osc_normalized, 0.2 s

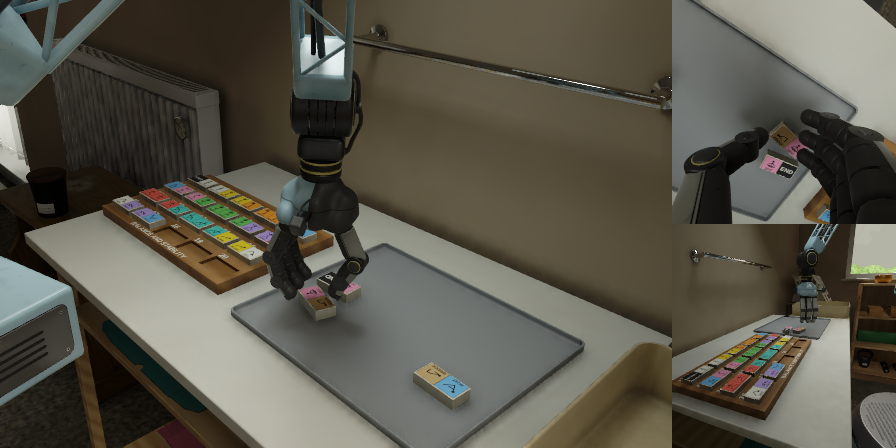R 580 -123 840, -1 4 -100, -20 98 4, 40, tips 0 -33 176, 30 30 178, 0 31 178, -30 30 178. Camera -145 -607 1365, 76 47 -44, 53 -85 1

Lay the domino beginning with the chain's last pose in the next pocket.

[-0.055, -0.324, 0.002, 0.001, 0.000, 0.358, 0.47, 0.000, 0.000, 0.000, 0.000, 0.000, 0.000, 0.000, 0.000, 0.000, 0.000, 0.000, 0.000]
